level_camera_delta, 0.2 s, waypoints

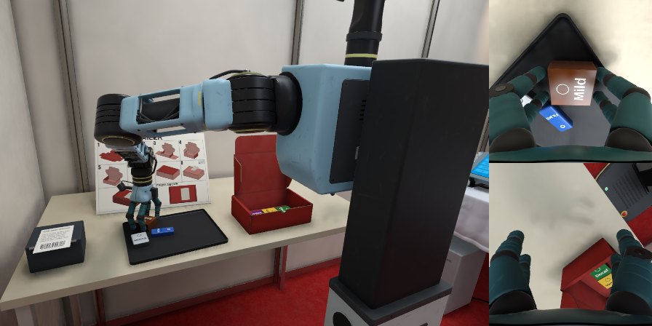R 333 367 991, 0 100 0, -36 0 -93, 112, tips 18 -66 131, 19 66 131, -19 66 131, -19 -66 131. L -311 466 844, 1 100 0, 23 0 97, 60, tips 19 37 131, 19 -39 131, -19 -39 131, -19 41 131. Base. Camera 1273, 1 28 96, 100 -4 0

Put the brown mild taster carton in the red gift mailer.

R500500500500500500499t500500500i500500500m500499500r500500500 L500501501500500500491t500495500i500505500m500505500r500495500 B500500500
